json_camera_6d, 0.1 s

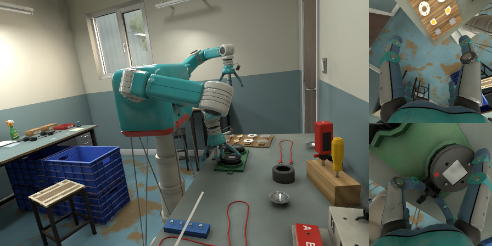R 164 165 1045, 23 95 21, -36 29 -89, 28, tips 0 -21 111, 92 0 112, 0 20 111, -84 0 118. L 279 -225 1398, 13 97 23, -28 25 -93, 126, tips 0 73 123, 73 0 123, 0 -73 123, -73 0 123. Base. Camera 453, -13 -97 -23
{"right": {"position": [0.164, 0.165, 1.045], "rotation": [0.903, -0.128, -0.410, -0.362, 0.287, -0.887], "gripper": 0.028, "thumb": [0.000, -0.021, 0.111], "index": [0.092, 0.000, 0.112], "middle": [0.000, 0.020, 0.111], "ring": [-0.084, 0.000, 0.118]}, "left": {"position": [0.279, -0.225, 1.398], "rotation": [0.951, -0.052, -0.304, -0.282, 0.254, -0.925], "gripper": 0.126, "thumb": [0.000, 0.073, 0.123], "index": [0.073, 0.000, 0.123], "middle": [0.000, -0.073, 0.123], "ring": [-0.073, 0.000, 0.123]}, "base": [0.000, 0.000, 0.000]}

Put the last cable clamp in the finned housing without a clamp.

{"right": {"position": [0.163, 0.163, 1.045], "rotation": [0.910, -0.115, -0.399, -0.354, 0.285, -0.890], "gripper": 0.013, "thumb": [0.000, -0.019, 0.110], "index": [0.086, 0.000, 0.116], "middle": [0.000, 0.016, 0.109], "ring": [-0.083, 0.000, 0.118]}, "left": {"position": [0.279, -0.225, 1.398], "rotation": [0.951, -0.052, -0.304, -0.282, 0.254, -0.925], "gripper": 0.126, "thumb": [0.000, 0.073, 0.123], "index": [0.073, 0.000, 0.123], "middle": [0.000, -0.073, 0.123], "ring": [-0.073, 0.000, 0.123]}, "base": [0.000, 0.000, 0.000]}
